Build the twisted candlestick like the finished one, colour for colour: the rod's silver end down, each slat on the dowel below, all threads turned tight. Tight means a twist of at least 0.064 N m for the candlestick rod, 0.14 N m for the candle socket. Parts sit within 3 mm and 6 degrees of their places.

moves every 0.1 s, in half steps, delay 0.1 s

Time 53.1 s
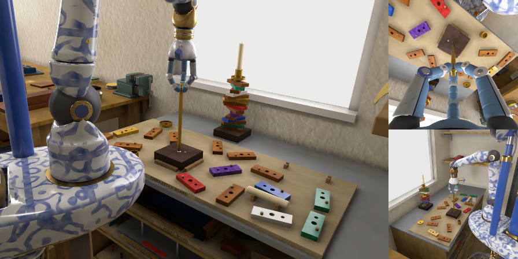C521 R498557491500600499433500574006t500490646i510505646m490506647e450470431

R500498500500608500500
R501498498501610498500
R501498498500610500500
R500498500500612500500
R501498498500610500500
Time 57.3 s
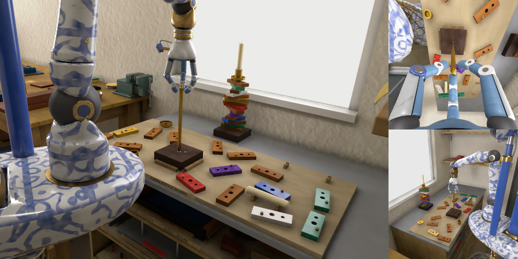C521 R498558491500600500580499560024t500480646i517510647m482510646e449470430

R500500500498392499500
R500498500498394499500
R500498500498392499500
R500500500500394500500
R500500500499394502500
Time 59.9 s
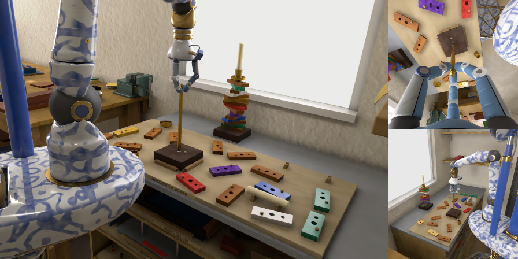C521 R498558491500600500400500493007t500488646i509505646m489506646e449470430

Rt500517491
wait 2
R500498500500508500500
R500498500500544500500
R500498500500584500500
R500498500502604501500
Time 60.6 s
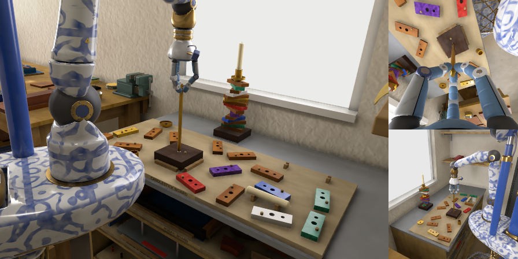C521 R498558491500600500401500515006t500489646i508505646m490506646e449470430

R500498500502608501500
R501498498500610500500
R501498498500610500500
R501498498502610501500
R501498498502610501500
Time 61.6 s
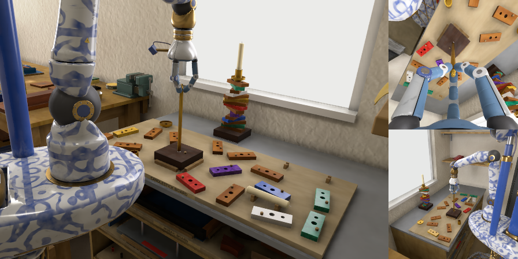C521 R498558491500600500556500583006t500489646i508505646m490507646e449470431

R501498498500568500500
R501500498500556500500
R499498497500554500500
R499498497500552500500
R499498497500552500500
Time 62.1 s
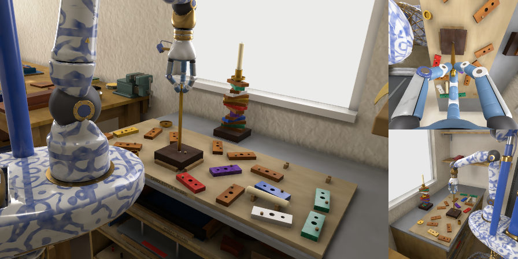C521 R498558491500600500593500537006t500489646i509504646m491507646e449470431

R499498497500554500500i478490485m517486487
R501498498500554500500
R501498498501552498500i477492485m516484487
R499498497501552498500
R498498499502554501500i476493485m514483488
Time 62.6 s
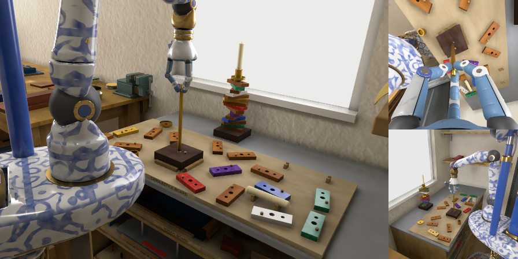C521 R498558491501600500599499484006t500489646i511502646m493508645e449470431

R500498500502552501500
R500498500500538500500i474495485m512481488
R500500500500498500500
Rt501516491i474496485m511480488
hold
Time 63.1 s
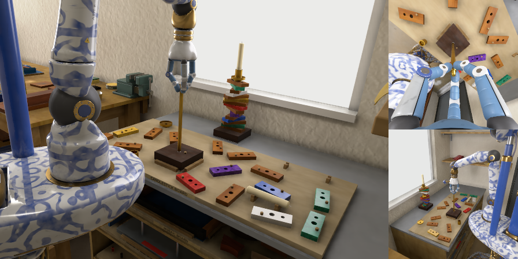C521 R498558491500600500594500466006t500489646i511502646m493508645e449470431

hold
Rt501516491i474496485m511479488
hold
R500500500500506500500t501516491i473497484m511479487
R498500499500514500500t501516491m511478487
R498500499500514500500t501516491m510478487
Rt501516491i473498484m510477487
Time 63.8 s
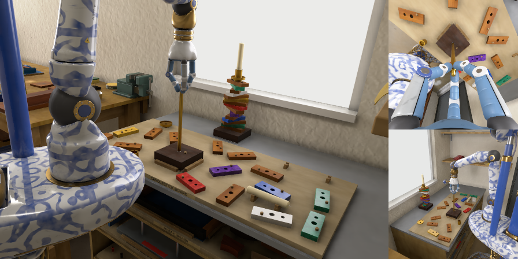C521 R498558491500600501592500461006t500489646i511503646m493508646e449470431

Rt502516491
Rt502516491i472498484
Rt502514492i475495485m511481488
Rt501507497i489497495m506493496
Rt500499500i500501500m499500500
Rt500499500i501501500m499500500
R500500500t500498500i501501500m498500500
Rt500498500i501501500m498500500
Rt500496500i502502500m496501500
Rt500491500i508507499m489503500
Rt500486500i512510499m485505500
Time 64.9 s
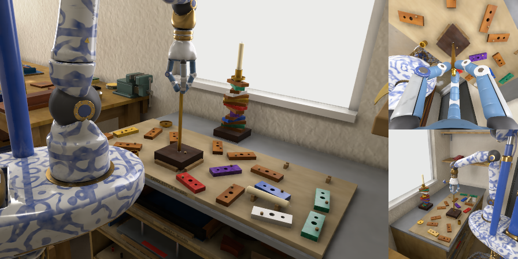C521 R498558491500600500591500459014t500485646i514505647m489510646e449470431

Rt500487500i511509500m486505501
hold
hold
Rm498500500
hold
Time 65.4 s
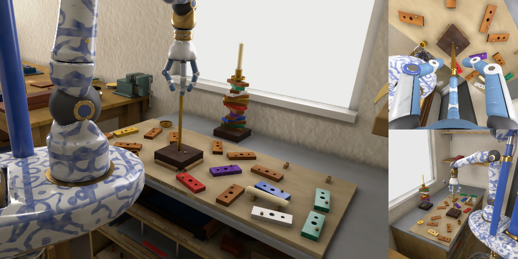C521 R498558491500600500591500459044t500470646i526514647m474515647e449470431

Ri500501500
R500498500
hold
R500490500
R501480498
R500462488500498500500
R500444474500496500500
R505458444497482501500
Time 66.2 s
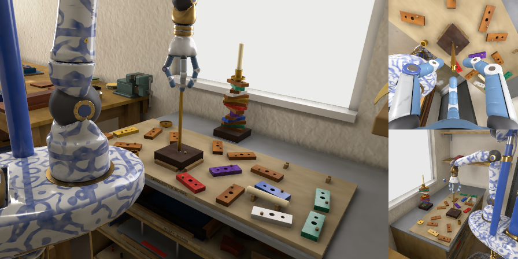C521 R498554490500600501592500460044t500470646i526515647m474515647e448470429

R517494415494462501500
R543532423493452503500
R570558455492450502500
R588574486493454500500
R593578503494458498500
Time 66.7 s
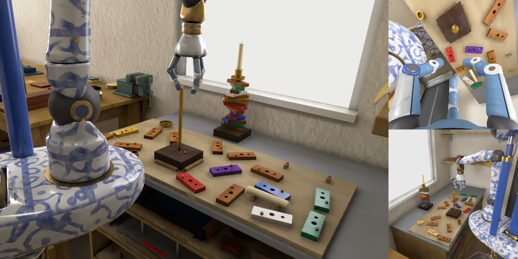C521 R509557474499600496600500495044t500470646i526515647m474515647e451470429

R592578509494458498500
R591578514492456497500
R590578515493454496500
R590576515496454495500
R590576515496456495500
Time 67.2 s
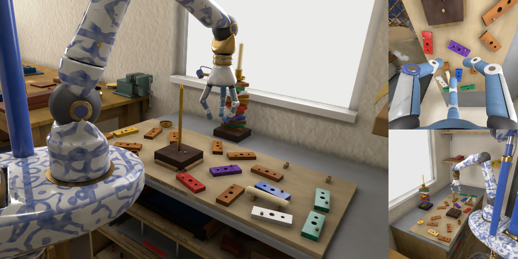C521 R531575477502600491595501531044t500470646i526515647m474515647e470477440

R592578517496456495500
R591578518496458495500
R589576517497462493500
R583570516499468494500
R572562513499474494500
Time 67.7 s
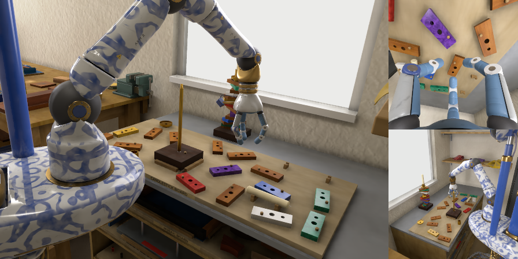C521 R557598481508599489574501567044t500470646i526515647m474515647e495496450

R555548511499482494500
R535530508499488497500
R518514505
hold
hold
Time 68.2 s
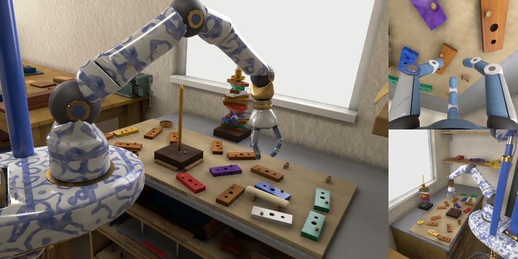C521 R568607483511599489565501576044t500470646i526515647m474515647e501504452

hold
hold
Rt500488500i495497501m505498501
Rt500485501
R500500500t500485501m505497501
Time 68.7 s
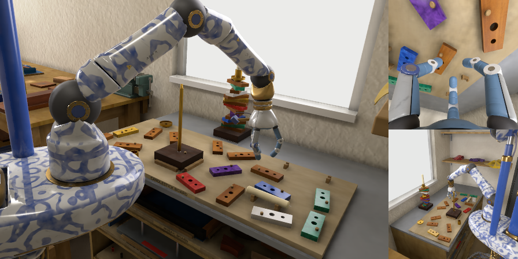C521 R568607483512599490565500576046t500461647i523513647m477514647e501504452

Rt500485500i495497501m504497501
Rt500488499i495497501m504497501
Rm505497501
Ri494497500m505497500
Ri494496499m506496499
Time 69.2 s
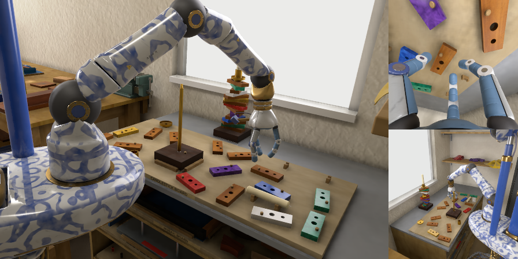C521 R568607483512599490565500576048t500445646i518510649m482510649e501504452

Rt500499500i493496498m507496498
Ri494496498m507496498
hold
hold
R501510503
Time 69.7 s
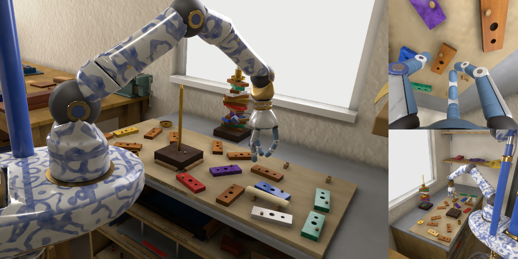C521 R568607483512599490565500576036t500444646i509505647m490505647e501504452

R500522504
R500536504501500498500
R500544504
R501540503
R502528501
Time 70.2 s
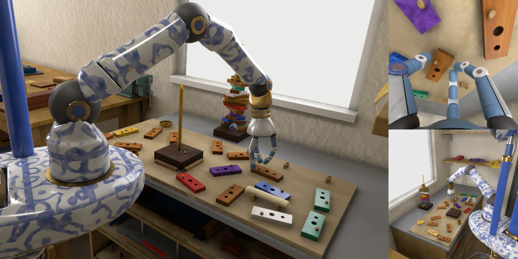C521 R568615484512599490566500576035t500444646i509505646m491505646e503507454

R500514500
hold
hold
hold
Rt500519500i498499500m502499500
hold
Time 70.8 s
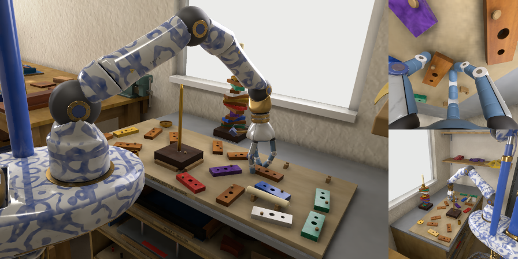C521 R568618484512599490565499576035t500444646i509505646m491505646e504509454

Rt500519500
Rt500518499i498497500
Rt500519498i497494499m503496499
Rt500518497i496490497m503493498
Ri496486495m504488496
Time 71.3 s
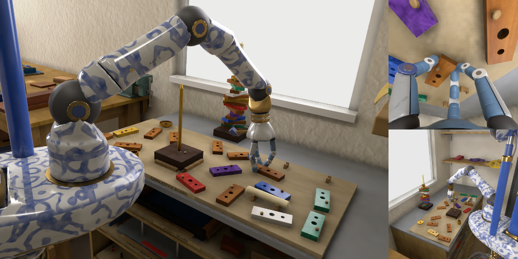C521 R568618484512599490566499576026t500459648i508509648m492508648e504509454

Ri495483493m505485495
Ri494483493m506483493
hold
hold
R500488500
R497472501
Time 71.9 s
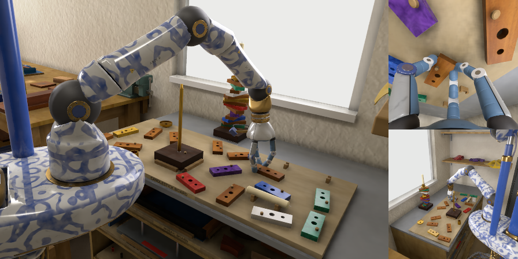C521 R568618484512599490565500576025t500457649i508506648m493505647e504509454

R486446503
R471422505500498500500
R451408509
R435402515500498500500
R426402519500498500500
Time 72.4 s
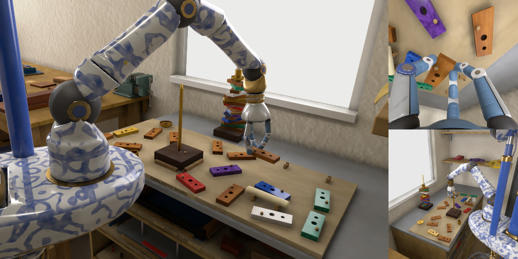C521 R560600486513599490565499576025t500456649i507505647m492504647e496498452

R424402518498496499500
R425402516
R424402518499496502500
R421404518499496502500
R419406519
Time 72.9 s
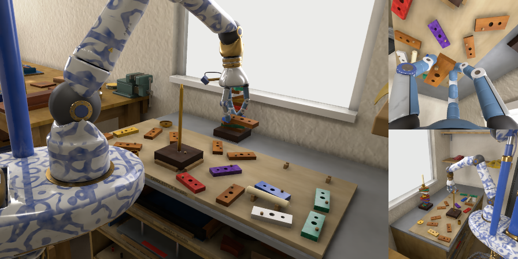C521 R538571491515598491562498579025t500456649i507505647m492504647e473480445

R416408519497498501500
R413412520497496501500
R412414522
R410418521500496500500
R408420521
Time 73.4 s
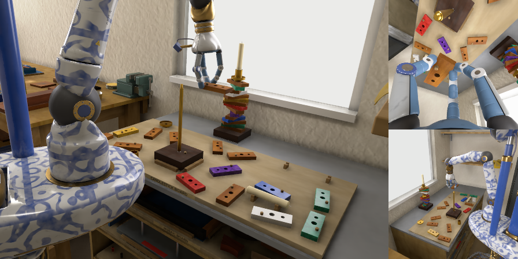C521 R515548495516598490559498580025t500456649i507505647m492504647e457473437

R406422520499496502500
R416432519
R426440519497498501500
R445456515
R468474508
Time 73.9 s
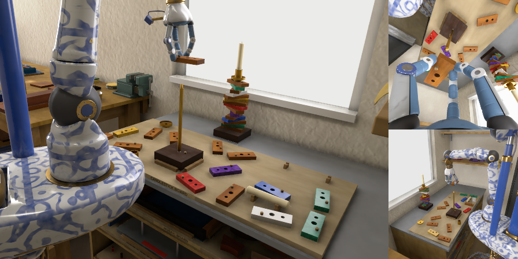C521 R495531500517598489557499582025t500456649i507505647m492504647e448471433

R486488503
R494496501502500501500
hold
hold
hold
hold
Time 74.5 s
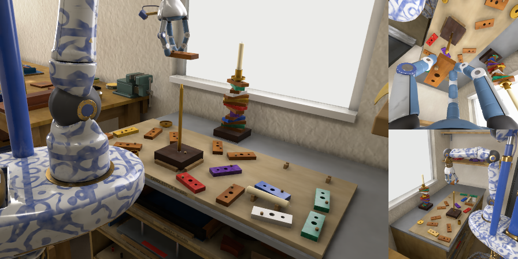C521 R493529500516598490557499582025t500456649i507505647m492504647e448470433

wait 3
R502512501
R503526502497500501500
R502546504496500502500
R503564507497500505500
R502570504
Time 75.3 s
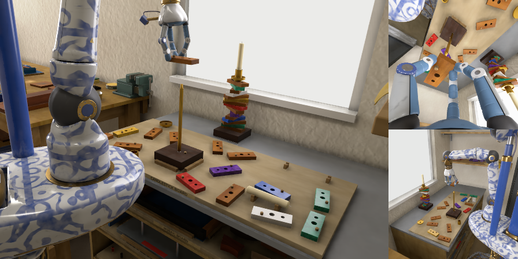C521 R493537501515598488558501582025t500456649i507505647m492504647e450471435

R503566502499500502500
R500558500
R500548500
R500532500
R500516500
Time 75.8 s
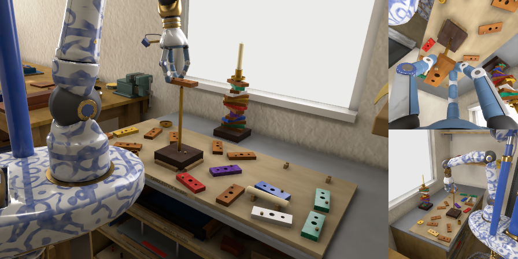C521 R494552501514598487558503582025t500456649i507505647m492504647e452472437

R500506500
hold
R500500500
hold
R500500500
R501508498501500503500
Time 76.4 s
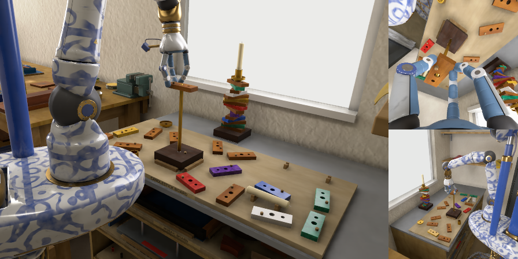C521 R494554501514598487558502582025t500456649i507505647m492504647e452472438

R501518498502502504500
R501536498502502504500
R500554500
R500568500
R500576500502498501500
